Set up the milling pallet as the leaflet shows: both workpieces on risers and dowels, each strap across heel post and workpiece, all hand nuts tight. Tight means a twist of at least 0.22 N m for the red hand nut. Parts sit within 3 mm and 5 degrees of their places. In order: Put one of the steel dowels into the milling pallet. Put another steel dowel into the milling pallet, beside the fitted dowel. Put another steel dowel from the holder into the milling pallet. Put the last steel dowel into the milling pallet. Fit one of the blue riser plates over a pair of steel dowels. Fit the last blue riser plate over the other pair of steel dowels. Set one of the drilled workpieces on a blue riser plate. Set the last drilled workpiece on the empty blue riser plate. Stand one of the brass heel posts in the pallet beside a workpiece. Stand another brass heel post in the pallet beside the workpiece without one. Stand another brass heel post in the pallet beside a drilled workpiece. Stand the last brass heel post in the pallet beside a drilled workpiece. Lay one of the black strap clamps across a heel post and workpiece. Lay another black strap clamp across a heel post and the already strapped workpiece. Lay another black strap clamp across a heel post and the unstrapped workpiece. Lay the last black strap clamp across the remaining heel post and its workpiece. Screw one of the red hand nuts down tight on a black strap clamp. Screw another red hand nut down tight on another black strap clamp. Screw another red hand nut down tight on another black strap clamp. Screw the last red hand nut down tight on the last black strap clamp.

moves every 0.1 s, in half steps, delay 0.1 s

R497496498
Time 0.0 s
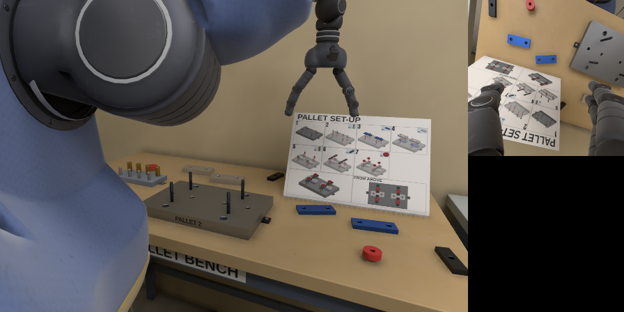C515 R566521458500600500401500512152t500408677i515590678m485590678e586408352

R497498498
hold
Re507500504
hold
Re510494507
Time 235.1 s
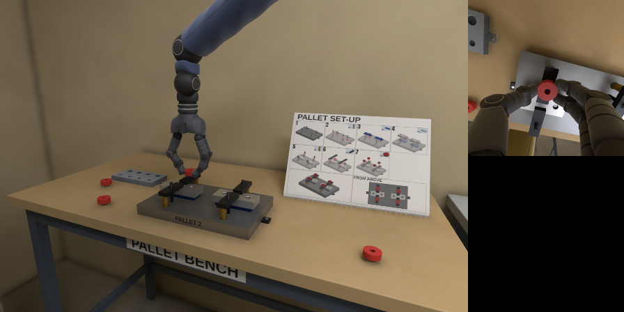C515 R470571471500600500587500450027t500475676i515526678m485524678e542432412

R498494499500602500500e509520489
R500494500500602500500
R501494498500602500500
R499494497500602500500
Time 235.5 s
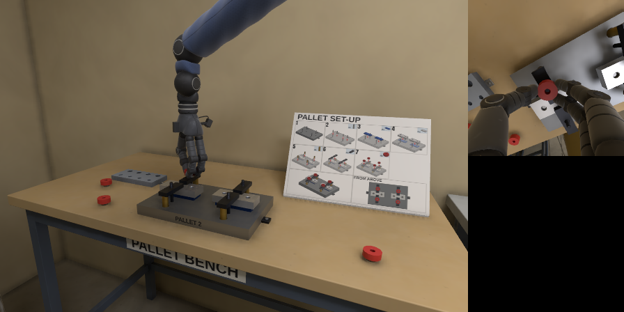C515 R470571471500600500530500405027t500475676i515525678m485524678e543436410

R499494497500600500500
R499494497500598500500
R498494496500598500500t500521491i500482493
R498494496500598500500
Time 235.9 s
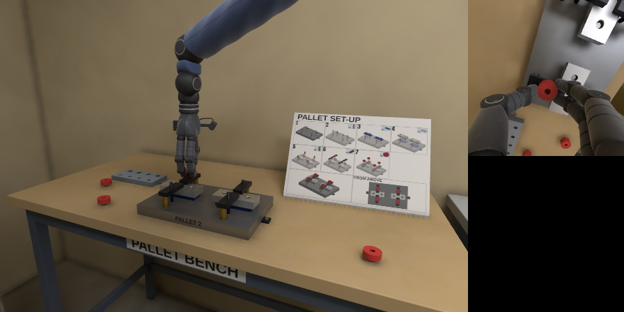C515 R471571471499600500459500409027t500475676i515525678m485524678e545441408

R499494494500598500500e504502498
R498494496498596499500
R498494496498596499500
R496494495500598500500t500523491e504514493
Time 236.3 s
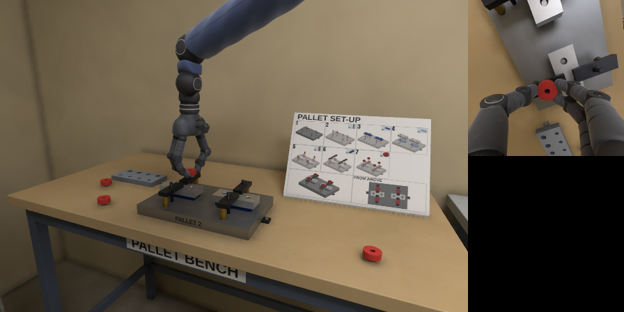C515 R471571471500600500409500458027t500475676i515525678m485523678e546443407

R496494495500598500500
R496494495500596500500
R496494495500596500500e506514492
R496494495500596500500
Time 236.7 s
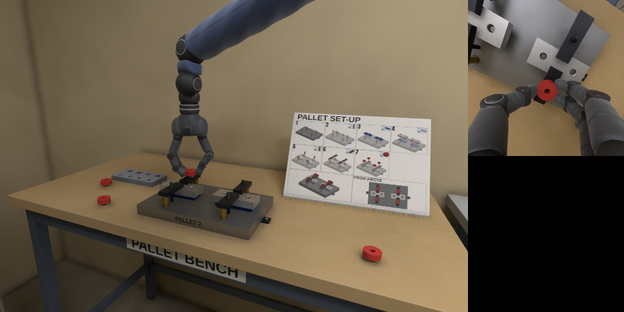C515 R471571471500600500402500519027t500475676i515525678m485524678e546445406

R493494496500582500500
R495494497500560500500
R495494497499544502500e503504495
R495494497499540502500
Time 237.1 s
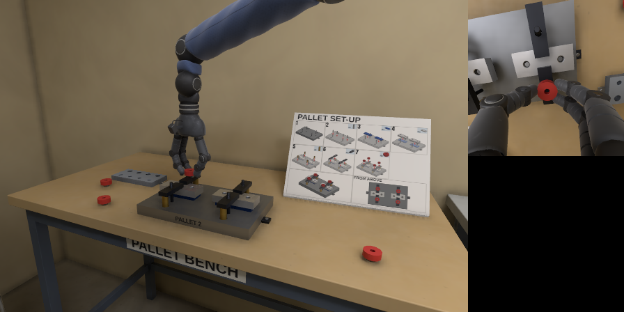C515 R471571470500600500428500569027t500475676i515525678m485524678e547447405

R495494497500534500500
R495494497500524500500
R494494498500516500500
R494494498500514500500
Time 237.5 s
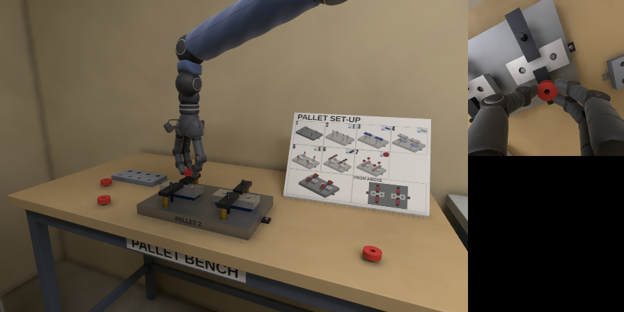C515 R471571470500600500442500581027t500475676i515524677m485524678e547448405

R496494499500514500500
R496494499500514500500
R496494499502514501500
R498496499500496500500
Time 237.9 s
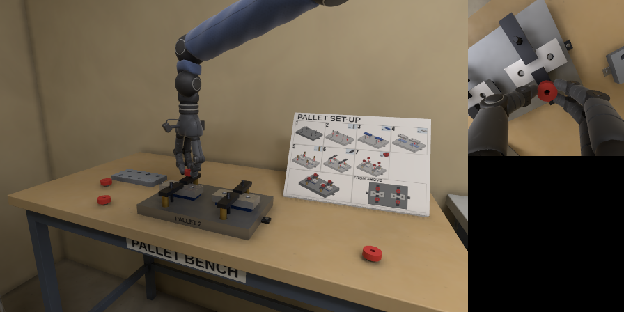C515 R471571470500600500448500586026t500475676i515523677m485525678e547449405

hold
hold
hold
hold
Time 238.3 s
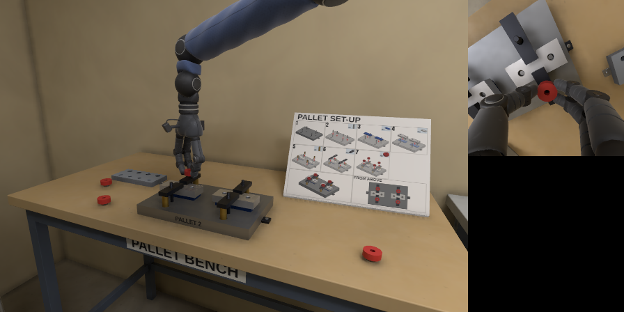C515 R471571470500600499445501584027t500475676i515523677m485525678e547449405

R498498499t500513495i500491497m500490497
Rt500501500i500499500m500499500
Rt500499500i500501500m500501500
R498494499t500498500i500503500m500502500
R498486499t500497500i500504500m500504500e501490498
R497472498500498500500t500493500i500507500m500507500e502470501
R488452499500488500500t500491500i500509500m500508500e497454508
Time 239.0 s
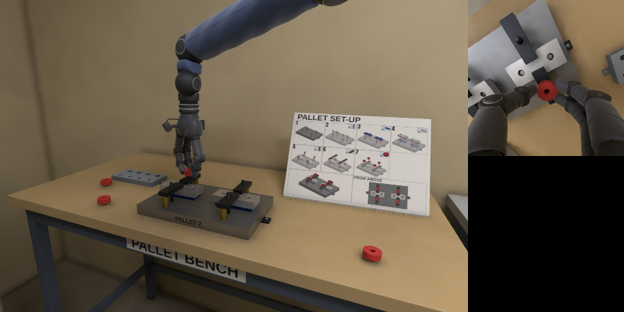C515 R471569471500600500445500584037t500470677i515528678m485529678e547445405

R477442502500474500500t500493500
R451448516500456500500t500497500i500504500e471436541
R425474522498442499500e451446566
R412488531499428497500e440468576
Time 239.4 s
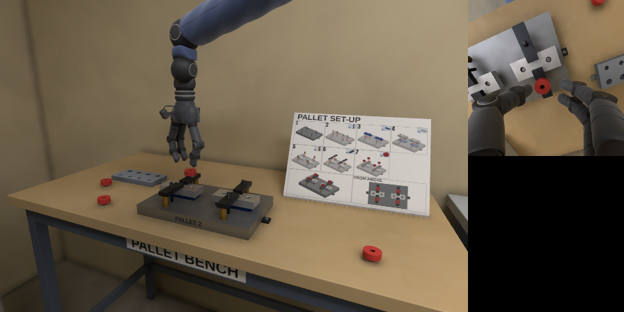C515 R464560473500600500427500568049t500463677i515535678m485535678e540434414

R411502530500418500500e439490570
R414506529500414500500
R413510526500416500500
R410510527502416501500e432500563
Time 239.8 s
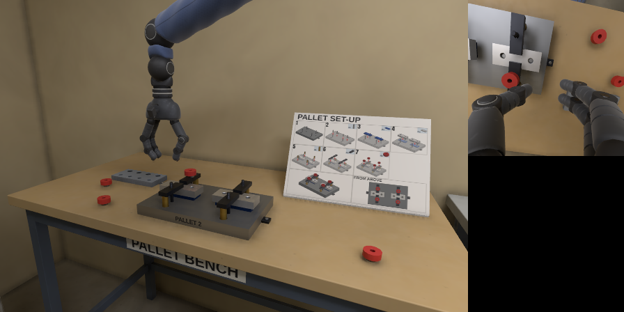C515 R446561479501600499401501516049t500463677i515535678m485535678e526432429

R412510528502414501500e429496561
R412510528502414501500
R412512528502414501500e431512553
R412512528500414500500e427514552
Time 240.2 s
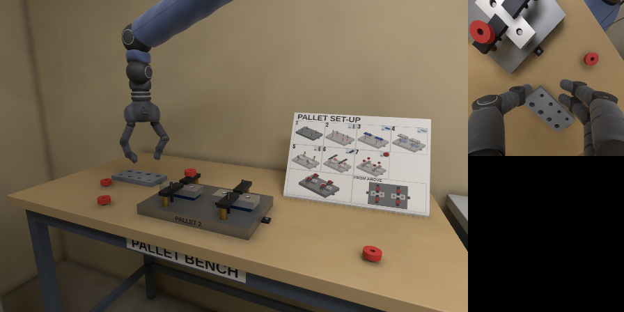C515 R427564486500600500411500454049t500463677i515535678m485535678e510432442

R412512528500414500500e424506550
R412514528502414501500e421500546
R414514529502414501500e418496544
R415522527502414501500e417500541
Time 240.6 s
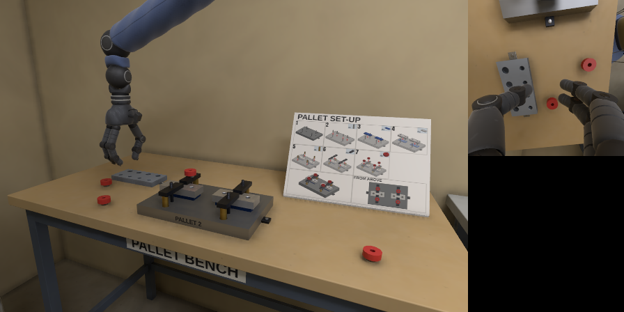C515 R409568493500600500456500410049t500463677i515535678m485535678e492431453

R419530525502416501500e414504539
R437536518500428500500e432510530
R455536513502440501500e451514520
R478532504502458501500e471514512
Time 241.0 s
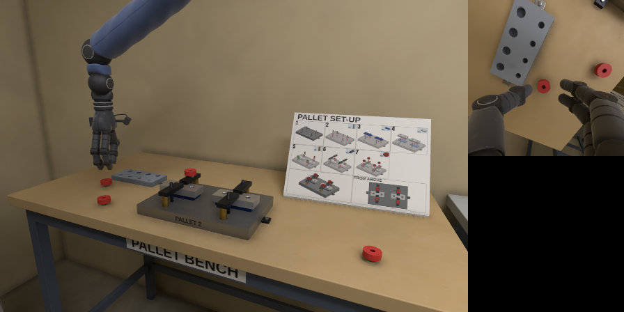C515 R394576498500600499516499401049t500463677i515535678m485535678e477433459

R490520501502472501500
R497510498
R497504498
R497498498500500500500
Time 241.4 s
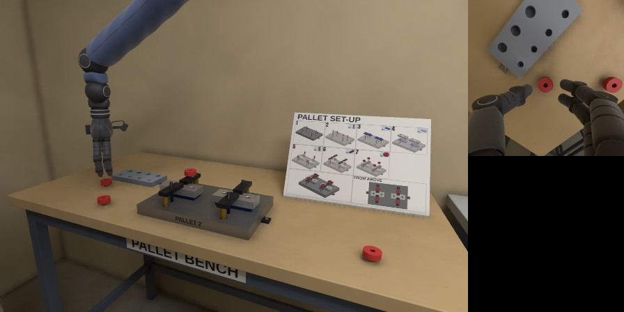C515 R392579499500600500528500404049t500463677i515535678m485535678e474433460

hold
hold
R498496499
hold
hold
